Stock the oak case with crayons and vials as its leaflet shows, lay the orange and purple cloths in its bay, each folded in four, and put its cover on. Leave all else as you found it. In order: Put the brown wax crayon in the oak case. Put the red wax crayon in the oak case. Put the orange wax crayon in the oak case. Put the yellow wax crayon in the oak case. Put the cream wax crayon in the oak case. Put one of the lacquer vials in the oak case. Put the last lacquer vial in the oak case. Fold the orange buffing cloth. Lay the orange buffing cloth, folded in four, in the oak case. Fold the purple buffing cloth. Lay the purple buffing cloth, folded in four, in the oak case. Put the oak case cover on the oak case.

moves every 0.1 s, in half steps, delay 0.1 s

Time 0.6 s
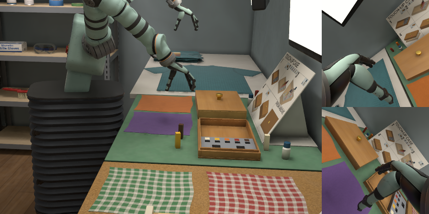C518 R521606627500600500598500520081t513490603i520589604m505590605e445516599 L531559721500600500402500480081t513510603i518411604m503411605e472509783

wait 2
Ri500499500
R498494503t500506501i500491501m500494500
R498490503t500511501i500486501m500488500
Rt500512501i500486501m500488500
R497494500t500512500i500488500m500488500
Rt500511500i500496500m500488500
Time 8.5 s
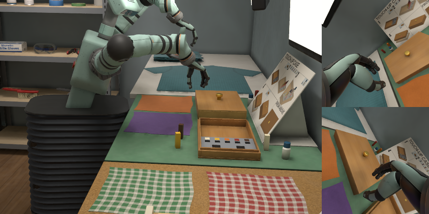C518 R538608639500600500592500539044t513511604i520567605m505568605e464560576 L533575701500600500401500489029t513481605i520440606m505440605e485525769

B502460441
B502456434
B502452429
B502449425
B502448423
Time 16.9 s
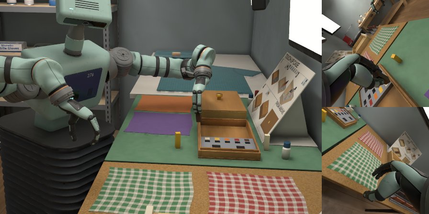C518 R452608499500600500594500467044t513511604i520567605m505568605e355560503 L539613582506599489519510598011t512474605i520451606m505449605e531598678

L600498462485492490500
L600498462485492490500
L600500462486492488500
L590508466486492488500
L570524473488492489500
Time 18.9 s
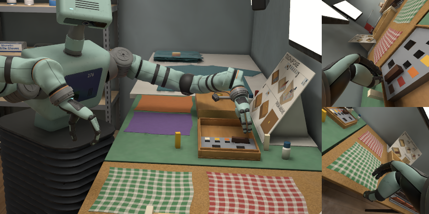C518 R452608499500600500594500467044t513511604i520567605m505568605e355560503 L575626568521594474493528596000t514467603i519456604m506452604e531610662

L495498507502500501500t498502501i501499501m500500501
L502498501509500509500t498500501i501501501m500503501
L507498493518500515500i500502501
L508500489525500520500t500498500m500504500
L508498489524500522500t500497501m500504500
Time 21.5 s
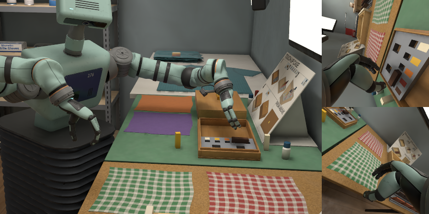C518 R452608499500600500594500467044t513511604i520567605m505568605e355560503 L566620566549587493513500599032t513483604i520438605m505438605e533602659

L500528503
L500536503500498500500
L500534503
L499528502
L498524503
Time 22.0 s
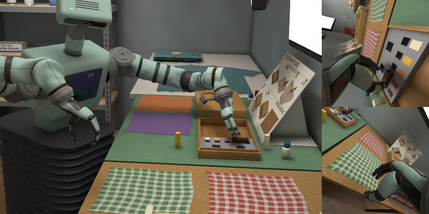C518 R452608499500600500594500467044t513511604i520567605m505568605e355560503 L567628566549587494512500599032t513483604i520438605m505438605e532606660

L498520503
L499520502
L499514502
hold
hold
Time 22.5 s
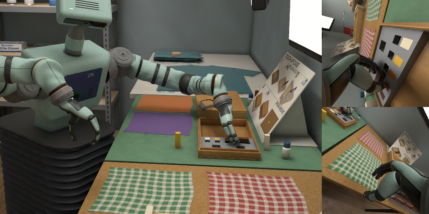C518 R452608499500600500594500467044t513511604i520567605m505568605e355560503 L566633566549587494512500599032t513483604i519439605m505438605e531609660

Lt500499500i501501500m500501500
Lt500495500i501504500m500505500
hold
Lt500496500i500505500m500505500
Lt500496500i500505500m500505500
Lt500496500i500505500m500505500
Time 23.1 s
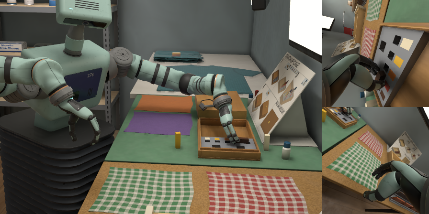C518 R452608499500600500594500467044t513511604i520567605m505568605e355560503 L566633566549587494512501599023t513478604i520442605m505444605e531610660

Li500506500m500505500
Lt500497500i500506500m500505500
Lt500497500i500506500m500505500
Lt500499500i500502499m500501500
Lt500496499i500504499m500502499
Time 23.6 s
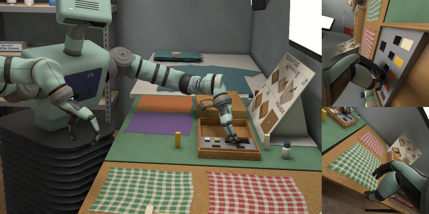C518 R451608499500600500594500467044t513511604i520567605m505568605e355560503 L566633566549587493512501599015t513475605i520446606m505450606e531610660

Lt500494498i500505498m500502498
hold
L500494503t500494498m500503498
L500482503t500493498i499505499m500505498
L500472503i499503499
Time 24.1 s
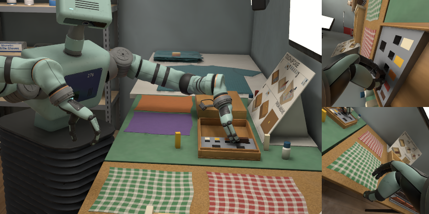C518 R452608499500600500594500467044t513511604i520567605m505568605e355560503 L567632566549587494512500599013t513474604i520448605m505449605e531609660

L498468503m500504499
L498454503
L499436502
L499434502
L499444502
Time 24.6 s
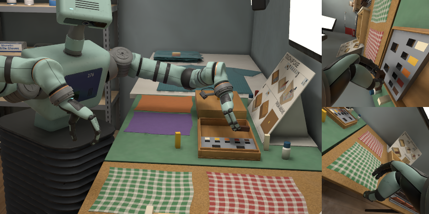C518 R452608499500600500594500467044t513511604i520567605m505568605e355560503 L567620566550587494512500599012t513474604i520448605m506449605e533604660

L499464502
hold
hold
hold
hold
L490496508499498509500
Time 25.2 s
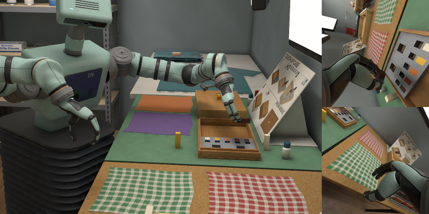C518 R452608499500600500594500467044t513511604i520567605m505568605e355560503 L567615566549587494512500599012t513474604i520448605m506449605e533599658

L482496512496496519500
L475496514493494527500
L470494518493490531500
L467494519493490534500
L467496519492492536500t501491498m499505498
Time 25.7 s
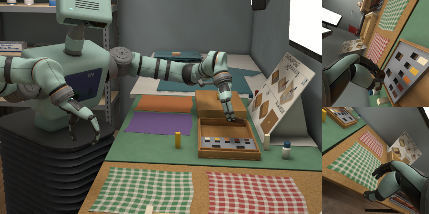C518 R452608499500600500594500467044t513511604i520567605m505568605e355560503 L561615569533594492506506600012t513474604i520448605m506449605e533599662

L469498520492490536500t501490497
L469496520493490534500i500504499m499506497
L467496519493490534500
L467498519492490536500
L467498519492492536500m500505498
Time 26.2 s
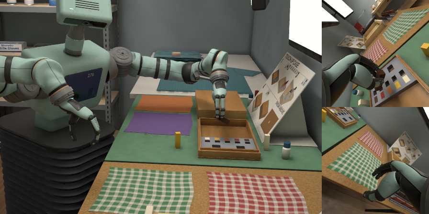C518 R452608499500600500594500467044t513511604i520567605m505568605e355560503 L550614574498599486492513599012t514473604i520448605m505450605e533600670

L469498520492492536500
L469498520492490536500
L469500520493490534500
L467500519493492534500
L467498519492492536500
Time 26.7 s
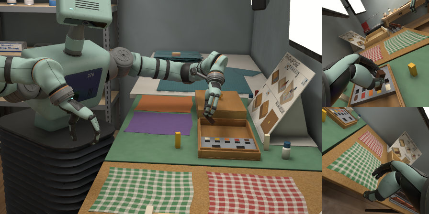C518 R452608499500600500594500467044t513511604i520567605m505568605e355560503 L541615579468592478478516596012t514473604i520448605m505450605e531602678

L469500520492490536500
L467500519492490536500
L466500520492492536500
L466500520493492534500
L469504517493490534500
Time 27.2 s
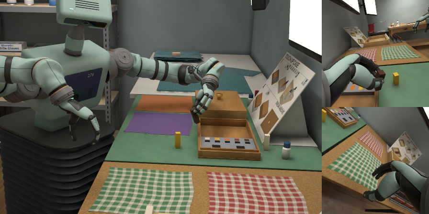C518 R452608499500600500594500467044t513511604i520567605m505568605e355560503 L532615583444576468466513593012t514473604i520448605m505450605e527606685

L471510517493492534500t500491498
L474526516494494530500t500494498i499502499m500504498
L475542514494494523500
L484554508496496512500t500493498i500502500
L492558504
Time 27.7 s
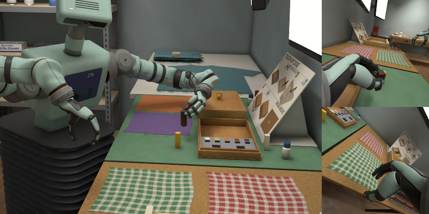C518 R452608499500600500594500467044t513511604i520567605m505568605e355560503 L524622587427555459455508589012t513474604i520448605m506450605e521615694

L497544500
L499526502
L499518502
L499512502
L499506502
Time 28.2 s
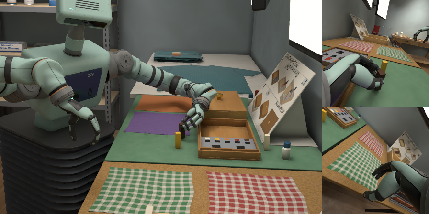C518 R452608499500600500594500467044t513511604i520567605m505568605e355560503 L524631587427554459455507589012t513473604i520448606m506450605e519620694

hold
hold
hold
Lt500497499i500501499m500502499
Lt501500500i500501500m500501500
Lt500501500i500499500m500499500
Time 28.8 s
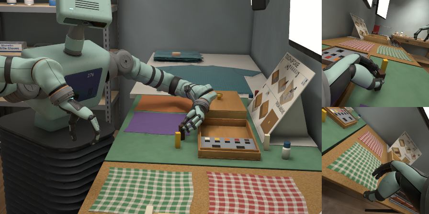C518 R452608499500600500594500467044t513511604i520567605m505568605e355560503 L524632587427554459455507589013t514474604i521448605m506449605e518620694

Lt500501500i500498500m500498500
Lt500502500i500497500m500497500
Lt500503500i500497500m500497500
Lt499507500i500492500m500492500
Li500494500
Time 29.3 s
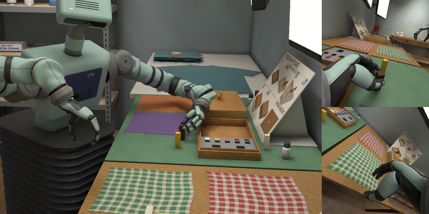C518 R452608499500600500594500467044t513511604i520567605m505568605e355560503 L524632587427554459455507589022t513478604i521443606m506445605e518620694

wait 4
Li499500500
L497498500
hold
hold
L500492503502500497500
L502484504508500489500
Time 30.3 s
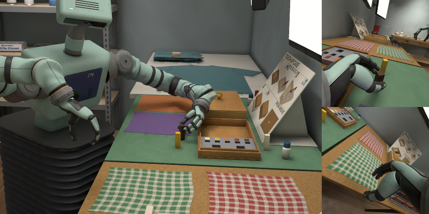C518 R452608499500600500594500467044t513511604i520567605m505568605e355560503 L523633587427554459455507589031t513482604i520439606m506439605e518620694

L502476504512500479500
L500468503517498473500
L499466502519498469500
L497472500517498468500
L496478499517498468500
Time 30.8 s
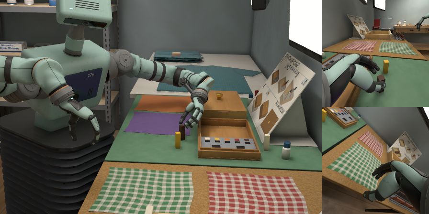C518 R452608499500600500594500467044t513511604i520567605m505568605e355560503 L525627588442575467456505590031t513482604i520439606m506439605e524605694

L494482498519498469500
L491484499519498469500
L491486499517500468500
L491486499517500468500
L490486498519498469500
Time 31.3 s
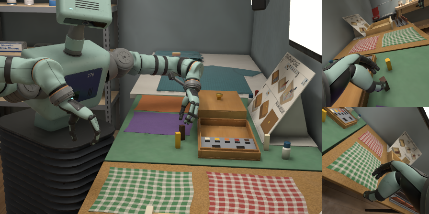C518 R452608499500600500594500467044t513511604i520567605m505568605e355560503 L524624587468593481456503590031t513482604i520439606m506439605e528596689

L488488496519498469500
L489490495519498469500
L491490496517498473500
L491490499513500478500
L494492501508500486500
